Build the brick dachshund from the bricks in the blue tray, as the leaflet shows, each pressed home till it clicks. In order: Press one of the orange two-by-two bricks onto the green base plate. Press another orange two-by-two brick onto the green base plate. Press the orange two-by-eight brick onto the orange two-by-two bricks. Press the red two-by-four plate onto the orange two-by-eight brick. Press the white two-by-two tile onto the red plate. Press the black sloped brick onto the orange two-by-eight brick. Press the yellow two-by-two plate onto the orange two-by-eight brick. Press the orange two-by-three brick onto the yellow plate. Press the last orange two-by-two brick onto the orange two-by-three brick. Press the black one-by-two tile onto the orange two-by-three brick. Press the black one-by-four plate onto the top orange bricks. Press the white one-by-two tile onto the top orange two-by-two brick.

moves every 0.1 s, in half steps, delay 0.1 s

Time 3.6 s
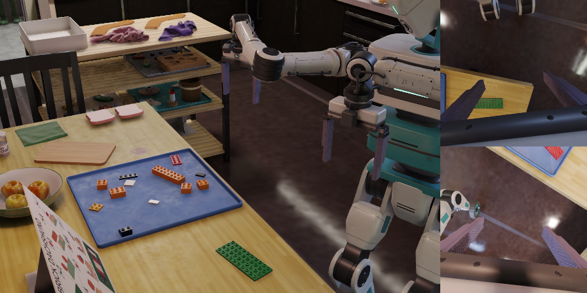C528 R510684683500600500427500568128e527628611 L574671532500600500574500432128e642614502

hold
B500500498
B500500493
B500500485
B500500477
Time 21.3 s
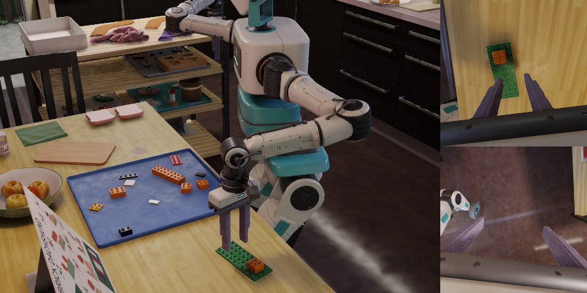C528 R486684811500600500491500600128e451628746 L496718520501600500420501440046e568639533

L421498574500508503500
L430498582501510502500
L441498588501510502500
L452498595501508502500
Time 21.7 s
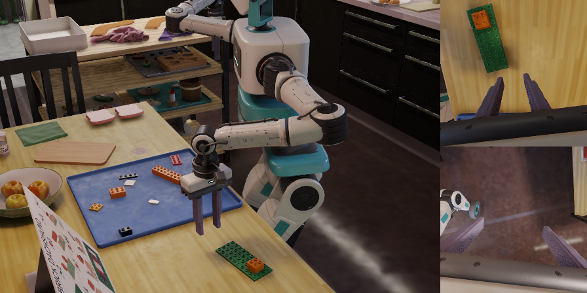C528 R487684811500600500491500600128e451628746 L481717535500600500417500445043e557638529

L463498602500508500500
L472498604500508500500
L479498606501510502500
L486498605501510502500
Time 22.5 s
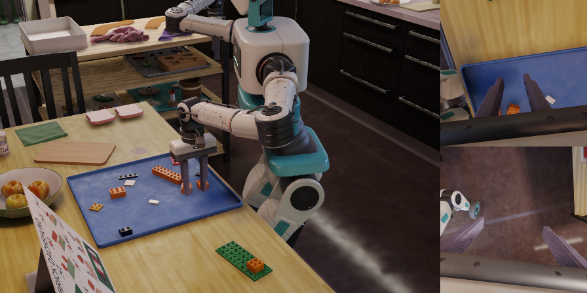C528 R486684811500600500491500600128e451628746 L472716581500600499410500456043e525638526

L512506608502510499500
L515512605502508499500
L516522594503506500500e403510550
L513532578
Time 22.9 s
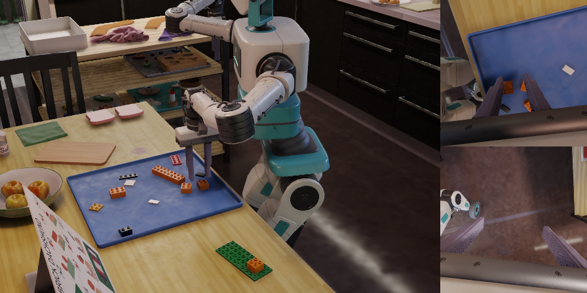C528 R486684811500600500491500600128e451628746 L475718605500600499407500462043e501639533

L509534548
L504528523
L501516507
hold
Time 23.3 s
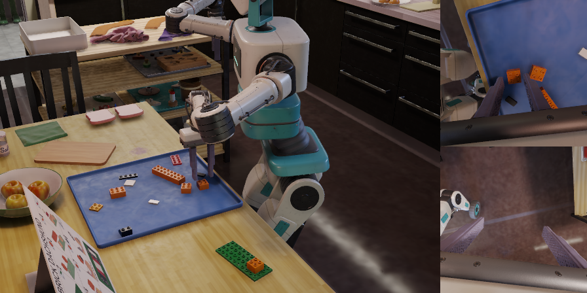C528 R486684811500600500491500600128e451628746 L477725614500600500407500463043e489643541

hold
hold
L500506500
L500514500
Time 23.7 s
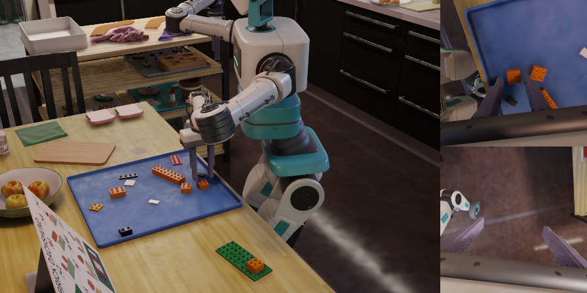C528 R486684811500600500491500600128e451628746 L477725614500600500407500463043e489643541

L499524498
L499530498
L500526500
L500516500
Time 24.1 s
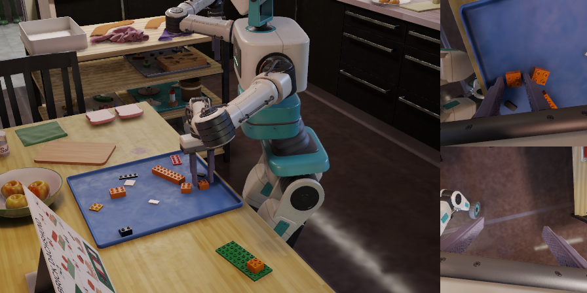C528 R486684811500600500491500600128e451628746 L477730614500600500407500463043e489645541

L500506500
hold
L500500500500502500460
L500500500500502500460
L500500500500500500460
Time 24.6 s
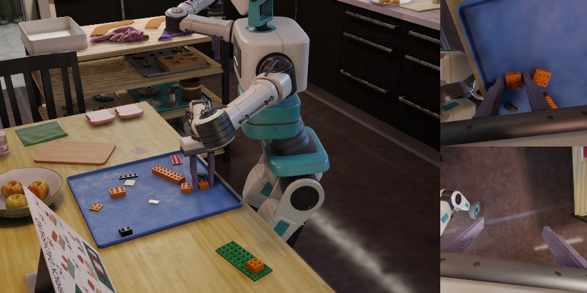C528 R486684811500600500491500600128e451628746 L477732614500600500407500463043e489647541

hold
hold
hold
L500500500500500500469
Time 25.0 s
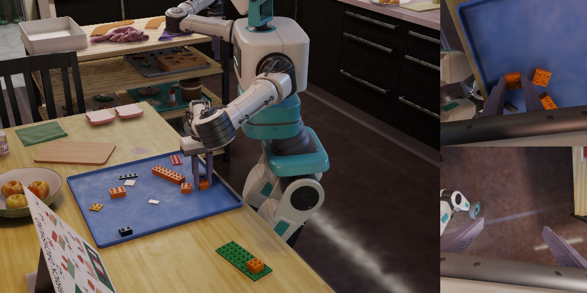C528 R486684811500600500491500600128e451628746 L477732614500600500407500463030e489647541

hold
L500498500
L500488500
L500472497
L496452485
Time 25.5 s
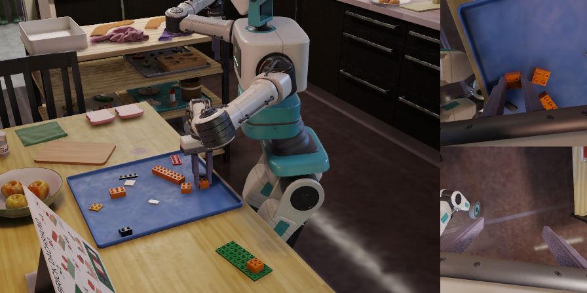C528 R486684811500600500491500600128e451628746 L477730614500600500407500463030e489646541

L490438466500498500500
L484448438499496498500
L480466410499492498500
L479484397500490500500
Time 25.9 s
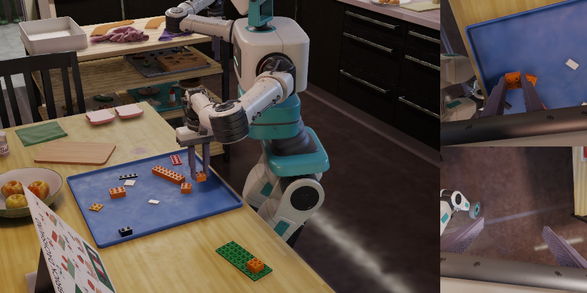C528 R486684811500600500491500600128e451628746 L474719603500600500408500461030e498640535

L484494394498490501500
L488500392497488500500
L495502392497488500500
L505502391498490501500
